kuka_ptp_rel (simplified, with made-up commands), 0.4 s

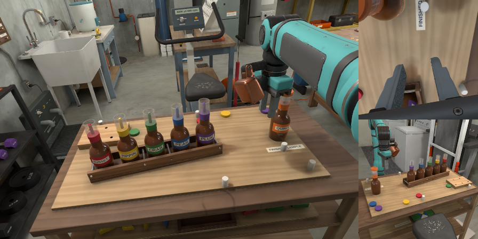R joints -6 -8 100 0 88 -109, 576 58 174, 0 1 -100, -91 -42 0, 35. Camera -32 201 553, 81 18 -56, 15 -98 -8

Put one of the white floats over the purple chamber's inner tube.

PTP_REL {A1 5.46, A2 0.13, A3 5.66, A4 -0.28, A5 -5.83, A6 -34.34}
